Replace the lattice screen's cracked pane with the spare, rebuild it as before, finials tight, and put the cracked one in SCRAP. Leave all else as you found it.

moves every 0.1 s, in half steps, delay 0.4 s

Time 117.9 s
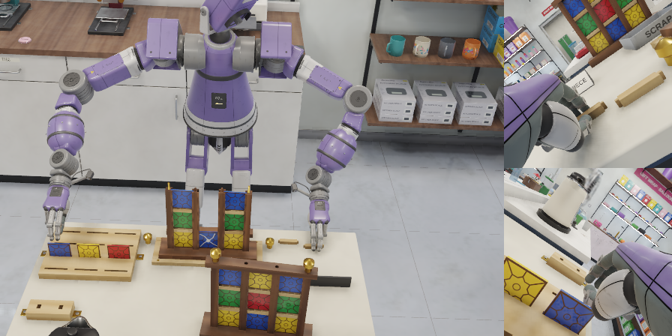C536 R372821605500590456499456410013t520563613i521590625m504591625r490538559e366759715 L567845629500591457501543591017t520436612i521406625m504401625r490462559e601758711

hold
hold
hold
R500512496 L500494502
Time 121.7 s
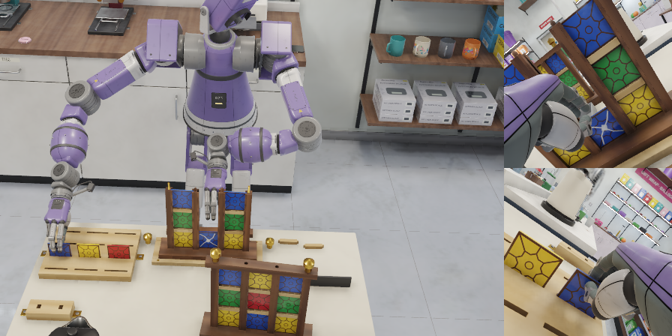C536 R372832603500590455499455410001t521566610i521580625m504583625r490538559e371767713 L483817629500589455500545589018t521436611i521403626m504402625r490462559e558771676

Ri499493499m500497500
Rt499503499i500492499m500496500
Rm500495500
hold
R500500500 L500500496
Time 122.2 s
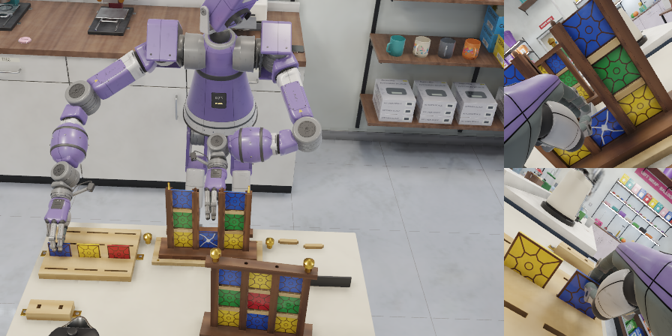C536 R372832603500589455499455411000t521565611i521577625m504578625r490538559e371767713 L483817629500589455500545589018t521436611i521403626m504402625r490462559e558771676

R500488500 L501502480
R500470498 L502502462
R500442498 L501504450
R500420500 L501506450500502502500e495488490
R504406500 L500512464
R512398501 L501522478500500500500
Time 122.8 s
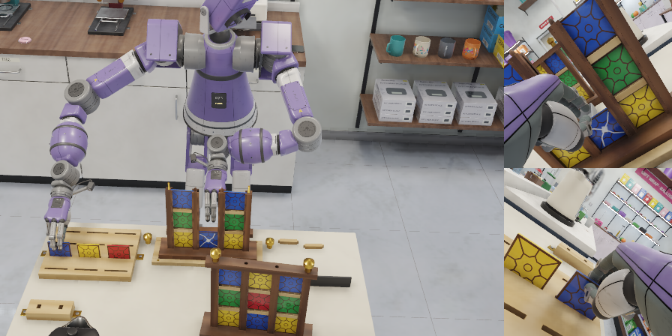C536 R372830603500590455499455410000t520565612i521576626m504576626r490538559e371767713 L483817626501589455500545589018t521436611i521403626m504402625r490462559e558771676

R534404506 L499532492
R559418510498500500500 L500534498
R579432511 L500526498
R587440513498498500500 L502518496
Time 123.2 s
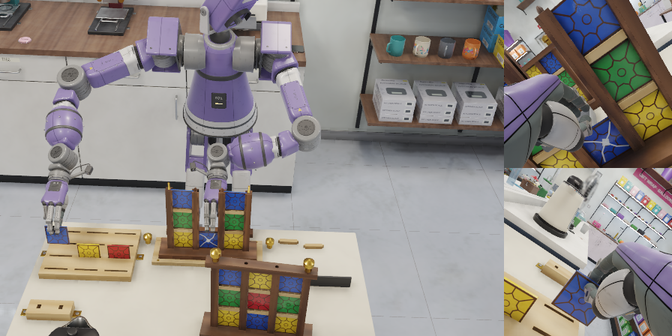C536 R372812603500589455499455411000t520565612i521576626m504576626r490538559e365754714 L483820617500590456500544590018t521436611i521403626m504402625r490462559e557770674

R593444512496498500500
R591446512
R591446512498500500500e507494478 L500500500
R591444512496500500500
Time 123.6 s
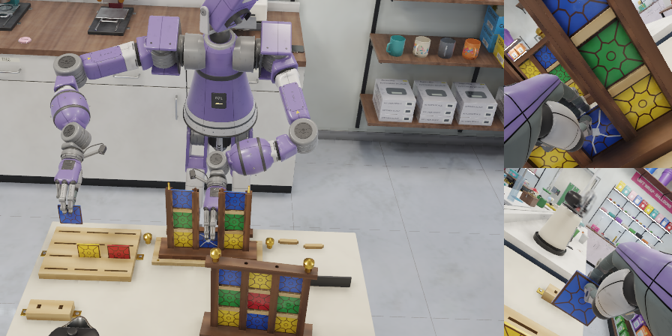C536 R386794605499589454499454411000t520565612i521576626m504576626r490538559e362746718 L483826616500590456500544590018t521436611i521403626m504402625r490462559e555773675

R589446510
R585452511498500498500
R567460508
R544472505498498500500
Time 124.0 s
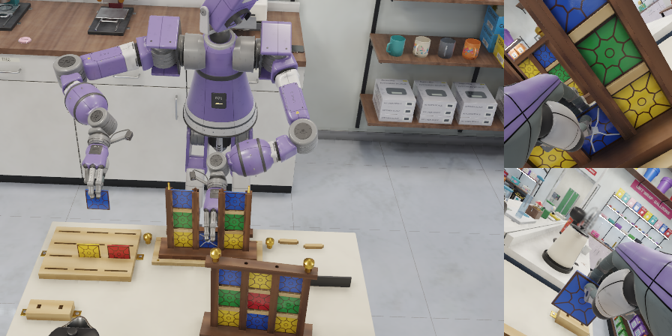C536 R406782608499588452500452412000t520565612i521576626m504576626r490538559e363745715 L483827616500590456500544590018t521436611i521403626m504402625r490462559e555773676

R522486503
R506496502
hold
hold
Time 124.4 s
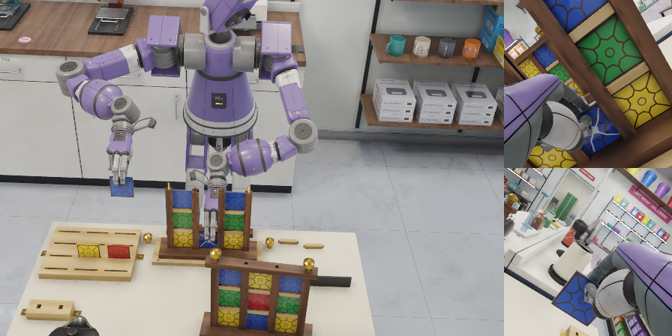C536 R423772609500587450499450413000t520565612i521576626m504576626r490538559e366746707 L484827616500590456500544590018t521436611i521403626m504402625r490462559e555773676

Lt501498499i500502500m500507500
Li500508501m500508500
Lm500508500
Lt500499499i500508501m500507500
Lt500499498i500508500m500506500
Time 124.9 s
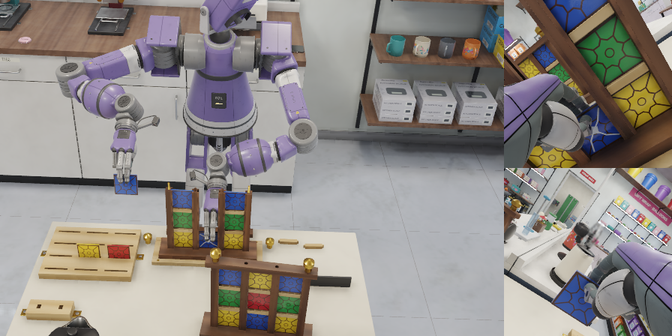C536 R424771610500587450500450413000t520565612i521576626m504576626r490538559e367746705 L483827616500590456500544590018t521436611i521403626m504403625r490462559e555773676

Lt500500499i500508500m500506500
Lt499500499i500508500m500506500
Li500507500m500505500
Lt500500501i500506499m500505500
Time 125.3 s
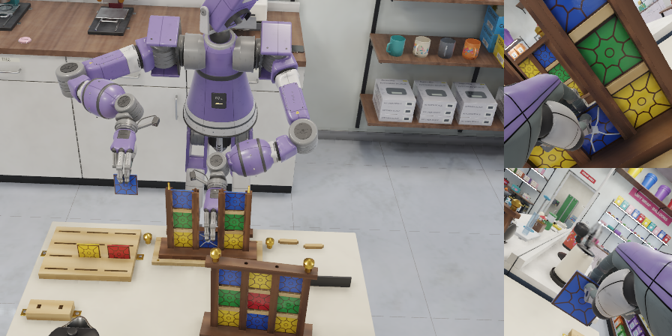C536 R424771610500587450500450413000t520565612i521576626m504576626r490538559e367746705 L484827616500590456500544590006t521434610i521412627m504413625r490462559e555773676

Lt500499501i500507499m500504500
Li499508499
Lt500498500m500502500
L500500500i499508499m500503500
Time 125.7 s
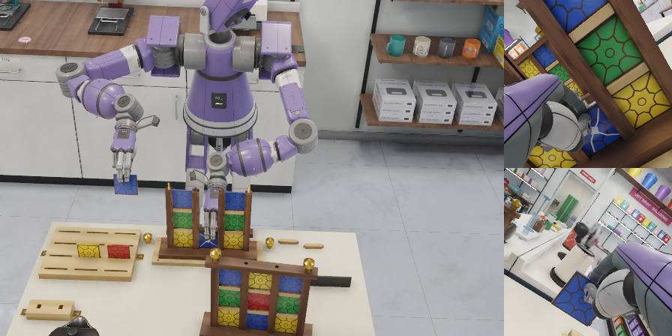C536 R424771610500587450500450413000t520565612i521576626m504576626r490538559e367746705 L483826616500590455500545590000t521434610i521421627m504420625r490462559e555773676

L500488500m500504500
L500470500t500498499i500508499m499505499e505482492
L500444500e511470487
R500500500 L500422500e513464485
L500414500e513460485
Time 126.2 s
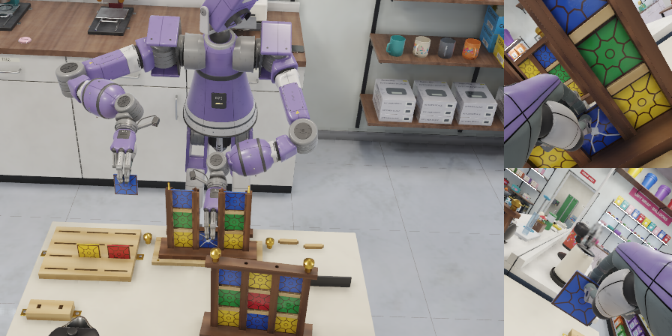C536 R424771610500587450500450413000t520565612i521576626m504576626r490538559e367746705 L483826616500590456500544590000t520435612i521423626m504423626r490462559e555773676

L500414498e511460485
L500414498e509460485
L500414500e507458486
L500408500e505456486
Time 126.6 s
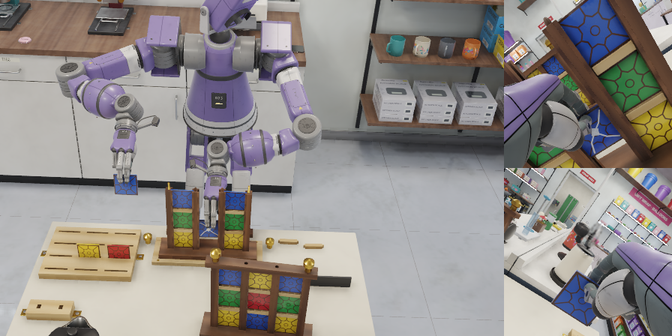C536 R424771610500587450500450413000t520565612i521576626m504576626r490538559e367746705 L483812616500590456500544590000t520435612i521424626m503424626r490462559e557768673

L500412500e503456488
L500414500e501458488
L500414500e499456488
L500424500e497460490
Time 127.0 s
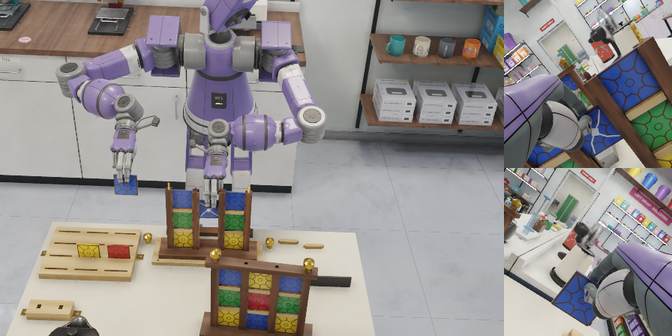C536 R424771610500587450500450413000t520565612i521576626m504576626r490538559e367746705 L483793616500590456500544590000t520435612i521424626m503424626r490462559e559758670

L500430500e498464492
L500450500e498474496
L498466500e498482496
L498474498502500500500
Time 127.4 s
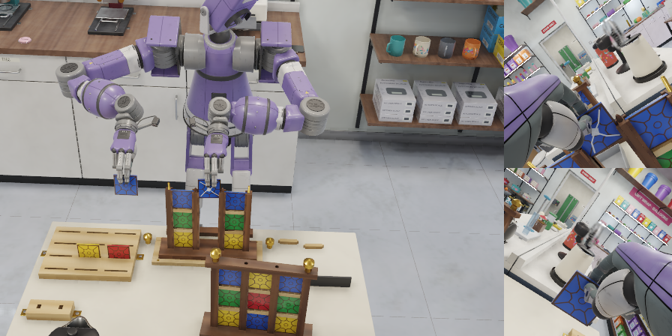C536 R424771610500587450500450413000t520565612i521576626m504576626r490538559e367746705 L484774616500590456500544590000t520435612i521424626m503424626r490462559e559749667

L498480498504500500500
L500484500
hold
hold
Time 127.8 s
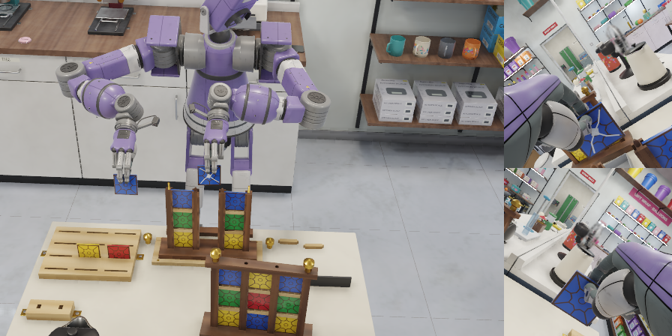C536 R424771610500587450500450413000t520565612i521576626m504576626r490538559e367746705 L483764616500590456500544590000t520435612i521424626m503424625r490462559e559743666

hold
hold
B506503500
B517507500
B528511500
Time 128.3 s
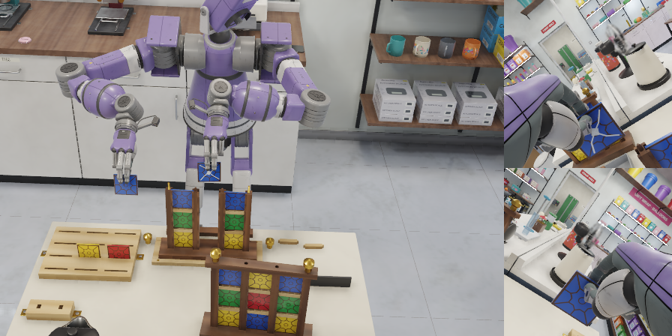C536 R424771610500587450500450413000t520565612i521576626m504576626r490538559e367746705 L483761616500590457500543590000t520435612i521424626m503424625r490462559e558741666

B539516501
B547520501
B553522500
B556524500
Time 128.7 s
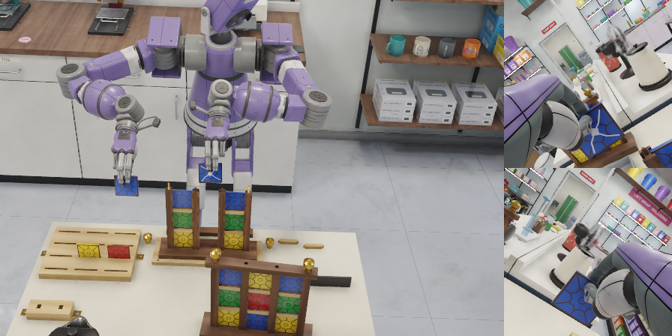C536 R426771606500586450500450414000t520565612i521576626m504576626r490538559e368746702 L485761612500590457500543590000t520435612i521424626m503424625r490462559e560741663

B557524501
B556523501
B552521500
B545519500
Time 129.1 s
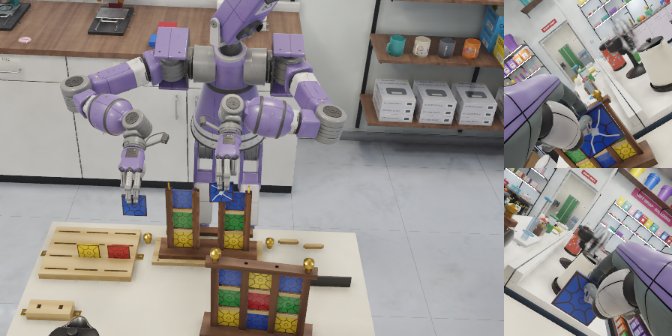C536 R435771584500587450500450413000t520565612i521576626m504576626r490538559e377746682 L494761590500590457500543590000t520435612i521424626m503424625r490462559e568741643

B537516500
B526511501
B516506500
hold
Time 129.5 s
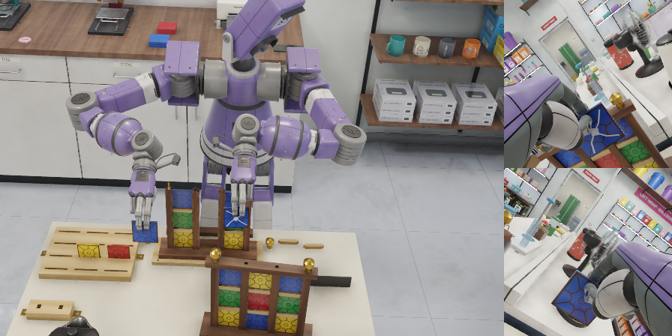C536 R445772559500587450500450413000t520565612i521576626m504576626r490538559e387746657 L505762565500590457500543590000t520435612i521424626m503424625r490462559e578741618

hold
hold
hold
hold
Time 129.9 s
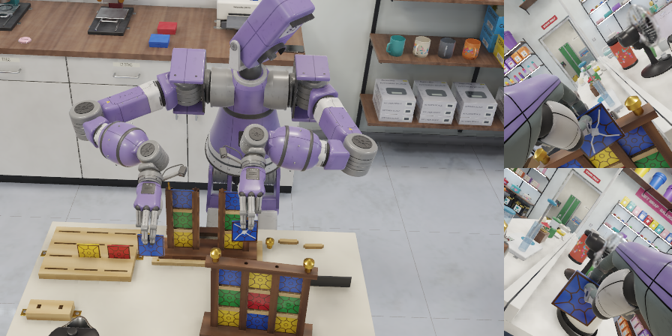C536 R450772548500587450500450413000t520565612i521576626m504576626r490538559e392746644 L509762554500590457500543590000t520435612i521424626m503424625r490462559e584741605

hold
hold
hold
hold
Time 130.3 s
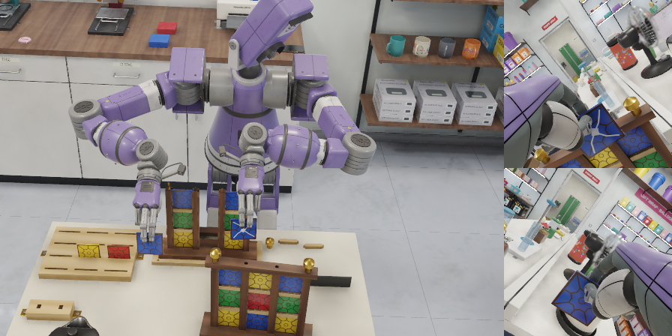C536 R449771549500587450500450413000t520565612i521576626m504576626r490538559e392746645 L509761556500590457500543590000t520435612i521424626m503424625r490462559e583741606

hold
L500514502506502500500
L502530508514504499500
L503548512524508498500
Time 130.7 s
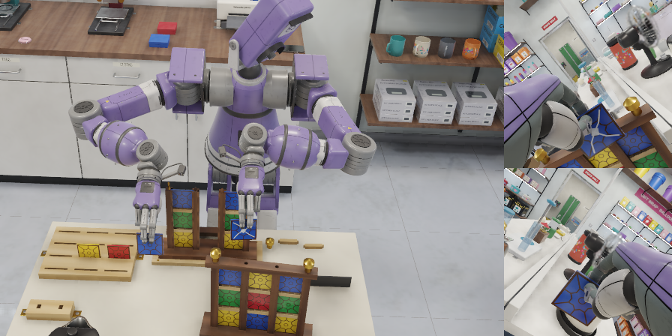C536 R449771549500587450500450413000t520565612i521576626m504576626r490538559e392746644 L509761555500590457500543590000t520435612i521424626m503424625r490462559e583741605

L503562514532510496500
L505570514536510496500
L505572514536510498500e506518506
L503570516534510498500e504516506
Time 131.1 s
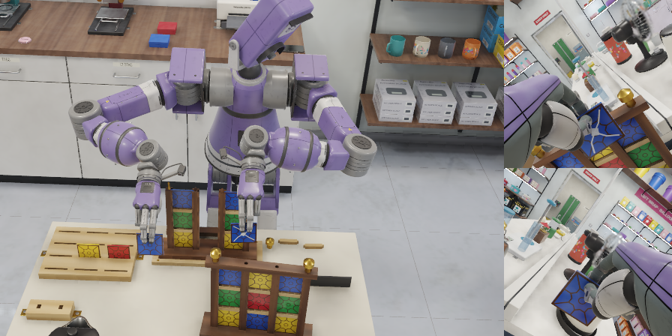C536 R449771549500587450500450413000t520565612i521576626m504576626r490538559e392746644 L509766557500593464502536593000t520435612i521424626m503424625r490462559e584742606

L503572516534510496500e500520504
L503572516536510496500e496522504
L503572514536510498500e494524502
L503572514534510498500e490524503
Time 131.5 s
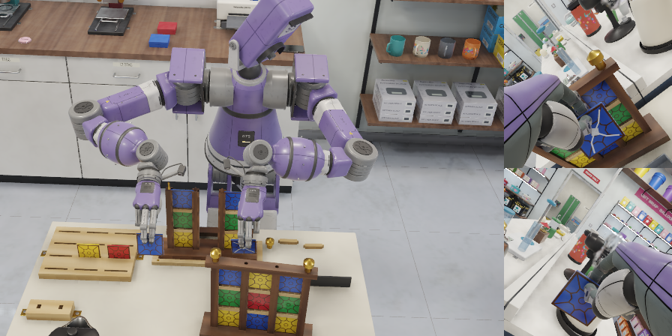C536 R449771549500587450500450413000t520565612i521576626m504576626r490538559e392746644 L510782561501599490511510599000t520435612i521424626m503424625r490462559e585747607

L505576516534510496500e486528501
L503568514534510498500e482524501
L503572516534510498500e478526501
L501554510524508498500
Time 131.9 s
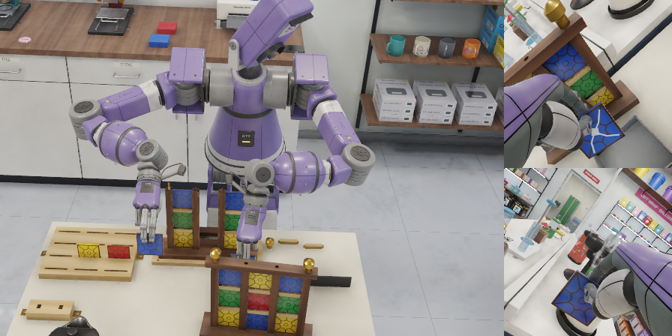C536 R449771549500587450500450413000t520565612i521576626m504576626r490538559e392746644 L511798565504599517518483597000t520435612i521424626m503424625r490462559e585752608

L501538508516506499500
L502516504508502499500
hold
hold
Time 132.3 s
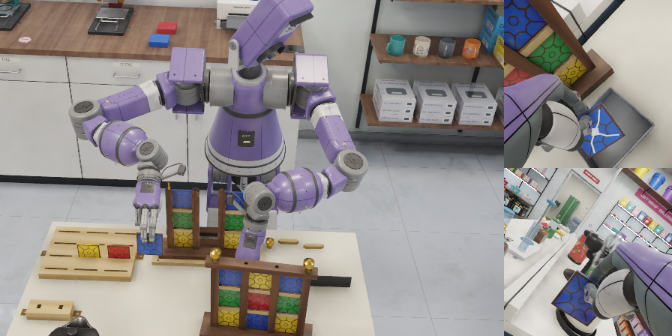C536 R449771549500587450500450413000t520565612i521576626m504576626r490538559e392746644 L511813569508591540525459588000t520435612i521424626m503424625r490462559e581757608

hold
L500522498500502500500
L500544498502502500500
L500558498
L500558496502502502500
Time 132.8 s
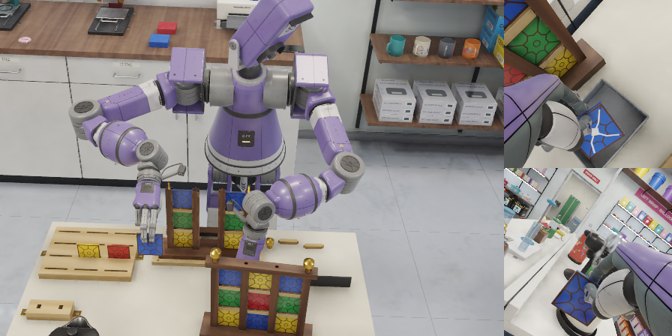C536 R449771549500587450500450413000t520565612i521576626m504576626r490538559e392746644 L512816570509589545526454585000t520435612i521424626m503424625r490462559e579759608

L500544498
L500524500
L500510500
hold
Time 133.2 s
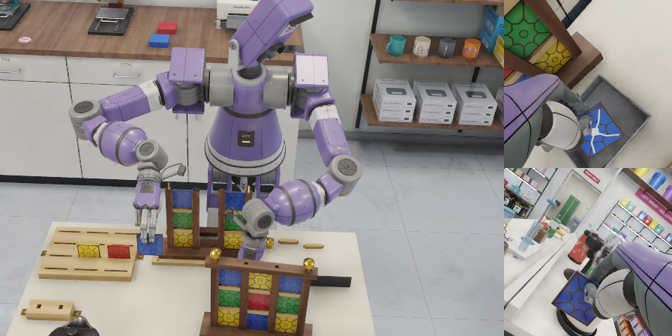C536 R449771549500587450500450413000t520565612i521576626m504576626r490538559e392746644 L512824570510588546526453584000t520435612i521424626m503424625r490462559e577763609

L500500500
hold
Lt499502502i500493500m500494500
Lt499504502i500492500
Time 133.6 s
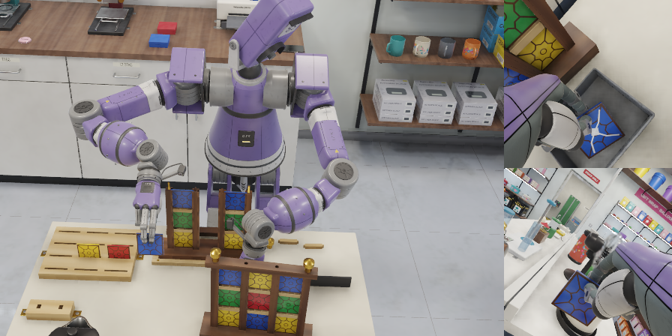C536 R449771549500587450500450413000t520565612i521576626m504576626r490538559e392746644 L512831570510588547528453584000t520435612i521424626m503424625r490462559e576766610

Lt498505503i499492500m500494500
Lt499502501i500494500m500494500
Lt500499500i500498500
Lt501498499i500501500m500498500
Li500502500
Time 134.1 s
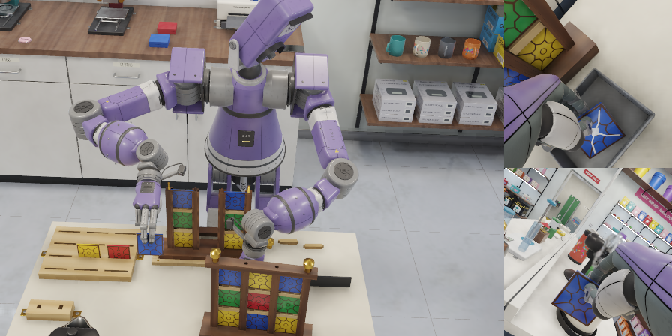C536 R449771549500587450500450413000t520565612i521576626m504576626r490538559e392746644 L512831570509588547528453584004t520438614i521417626m503419625r490462559e576766610

hold
hold
hold
L499494492
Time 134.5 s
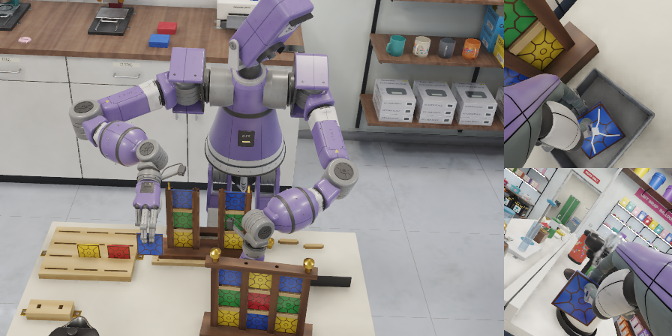C536 R449771549500587450500450413000t520565612i521576626m504576626r490538559e392746644 L512831570509588547528453584008t519438614i520415626m503415625r490462559e576766610

L497488486
L495482488
L498474492
L498454494e505474490
L500434498t500499499e511464487
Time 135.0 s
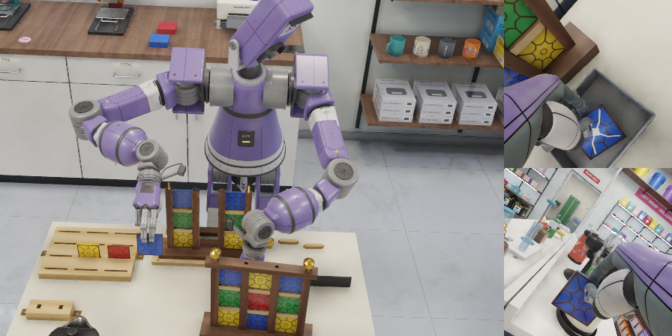C536 R449771549500587450500450413000t520565612i521576626m504576626r490538559e392746644 L512831569509588547528453584007t520438614i520415626m503415625r490462559e575766610

L500420500498498500500i501499500m501500500
L500412500496498500500i501499499
L504404502486496501500
L506402506476494502500
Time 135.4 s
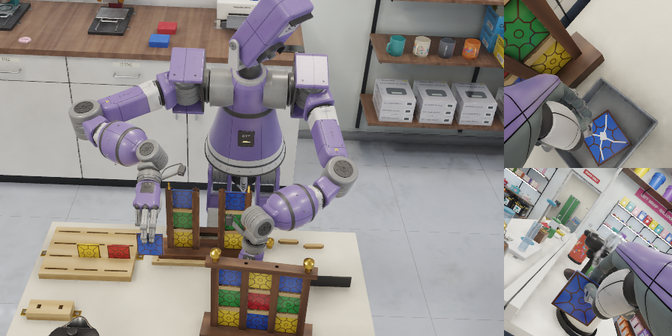C536 R449771549500587450500450413000t520565612i521576626m504576626r490538559e392746644 L511824567509588546528453584007t520438614i520416626m503415625r490462559e575762608

L508406505470492502500
L508406505466490504500e536458504
L508412505466490504500
L508412505466490502500
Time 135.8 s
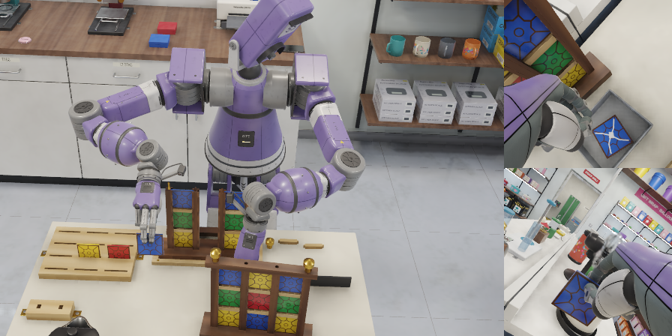C536 R449771549500587450500450413000t520565612i521576626m504576626r490538559e392746644 L511805567508591541526458587007t520437613i521415625m504415625r490462559e579754607

L510416503464490502500
L510426501464490504500
L514436499464490504500
L516446495464490502500
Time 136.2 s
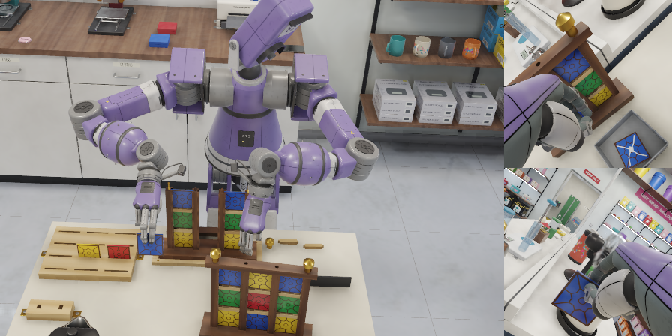C536 R449771549500587450500450413000t520565612i521576626m504576626r490538559e392746644 L513785567503598518521482596007t520437613i521415625m504415625r490462559e587746607

L517460491466490502500e519484509
L519470489466490502500
L521480487464490502500
L523488487466490502500
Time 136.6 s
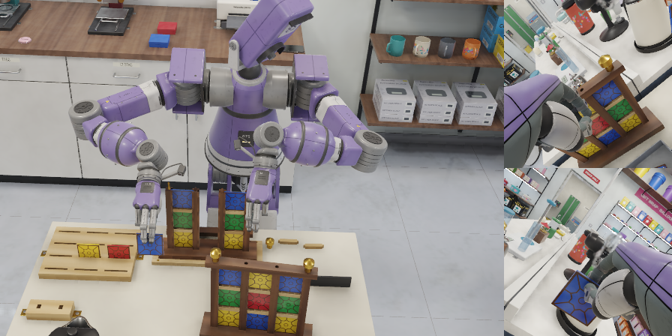C536 R449771549500587450500450413000t520565612i521576626m504576626r490538559e392746644 L515768566500599490513510599007t520437613i521415625m504415625r490462559e591740609

L517492489472492502500
L511494491482496501500
L506498496492498501500
hold
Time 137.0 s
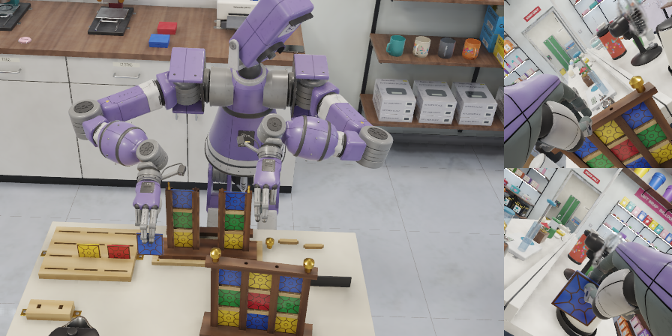C536 R449771549500587450500450413000t520565612i521576626m504576626r490538559e392746644 L519760563500593463505537593007t520437613i521415625m504415625r490462559e595739611

L500500500
hold
B499500500
B494497500
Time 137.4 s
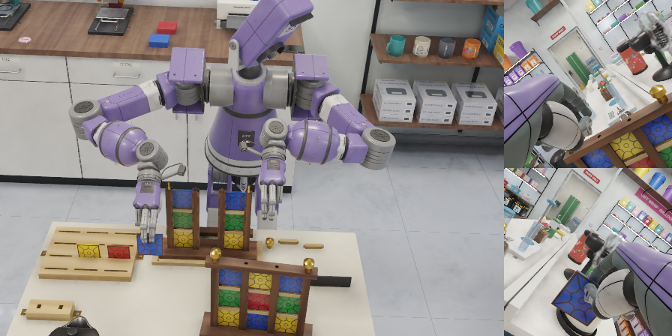C536 R449771549500587450500450413000t520565612i521576626m504576626r490538559e392746644 L522758561500587450501550587007t520437613i521415625m504415625r490462559e598741612

B484493500
B472488500
B461484500
B453481499
B446478499
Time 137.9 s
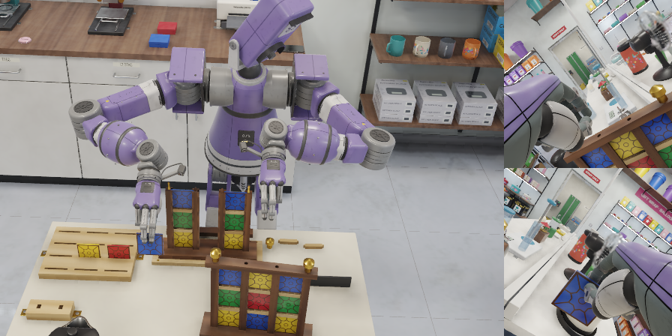C536 R449772550500587450500450413000t520565612i521576626m504576626r490538559e392746645 L522759562500587450500550587007t520437613i521415625m504415625r490462559e597741613

B444476500
B442476500
B443476500
B448478499
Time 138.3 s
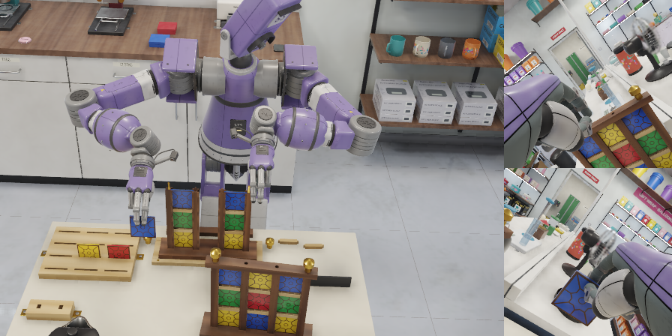C536 R441771569500587450500450413000t520565612i521576626m504576626r490538559e385746661 L514759580500587450501550587007t520437613i521415625m504415625r490462559e591741629

B454481499
B463485500
B474489500
B485494500
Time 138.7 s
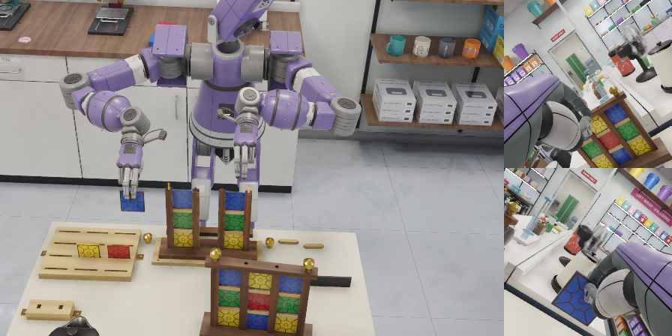C536 R430771594500587450500450413000t520565612i521576626m504576626r490538559e375746687 L504758606500587450501550587007t520437613i521415625m504415625r490462559e580741654

hold
hold
R520492495502500502500 L512518499 B500500500
R538480500504500504500 L521536511
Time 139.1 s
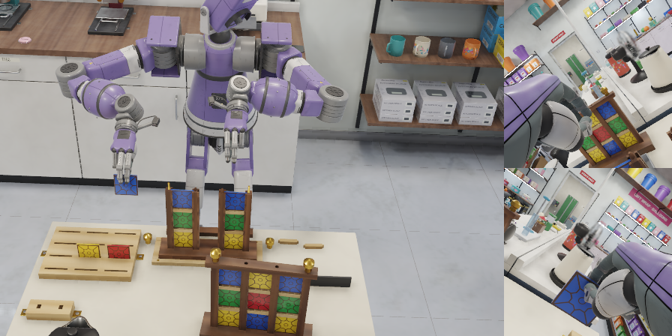C536 R424771610500586450500450414000t520565612i521576626m504576626r490538559e368746704 L497758621500586450501550586007t520437613i521415625m504415625r490462559e573741671

R562466504504500508500 L533558520
R582460501507502510500 L544576523
R596466500509502509500e565490416 L549586521e549534547
R600472504506500508500 L550588523e547530551
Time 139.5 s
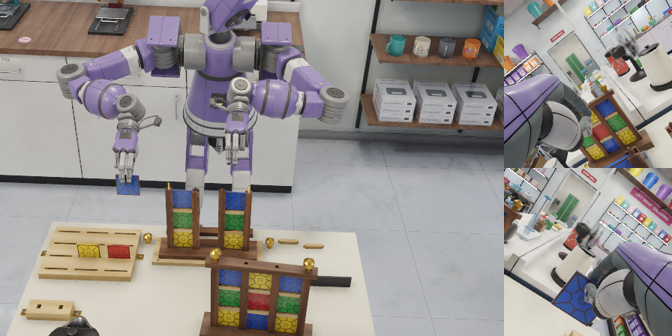C536 R427770609499587451500451413000t520565612i521576626m504576626r490538559e368746704 L499761621500587450501550587007t520437613i521415625m504415625r490462559e573741673

R595482510504500506500 L548586525e545532553
R589496514 L548584525e542530556
R589508514502500502500 L552584523e540522558
R589512514 L557580518e538514558
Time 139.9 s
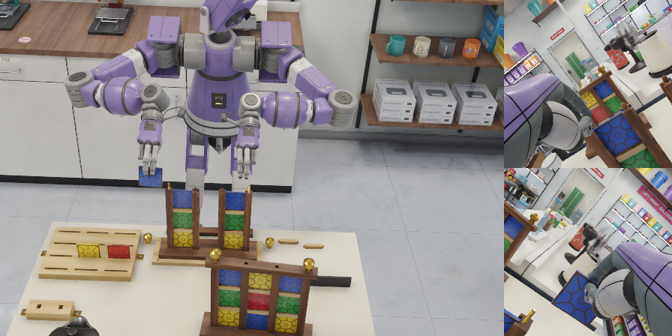C536 R445763610493589456503456410000t520565612i521576626m504576626r490538559e378745689 L508778626500587450501550587007t520437613i521415625m504415625r490462559e582749681

R589518518 L567578516500498502500e538508560
R583516519 L575570509500496502500e536500558
R563510514 L580558503500496500500e531492554
R541508507 L586552499500494500500e529486550
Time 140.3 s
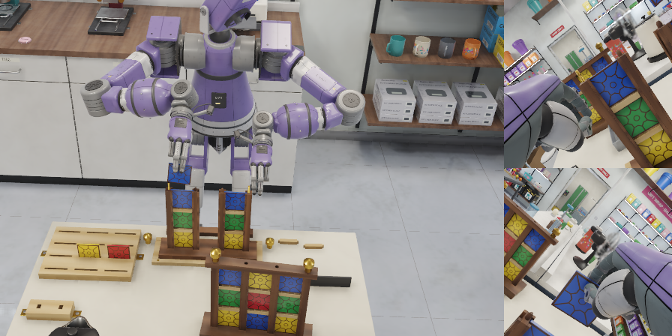C536 R465762613491590457504458410000t520564613i521576626m504576626r490538559e394745675 L519796631500587450501550587007t520437613i521415625m504415625r490462559e592755693

R522506505 L592546494500494500500
R510502501 L592540490500494500500
L594540490500494500500
L588544492500494500500
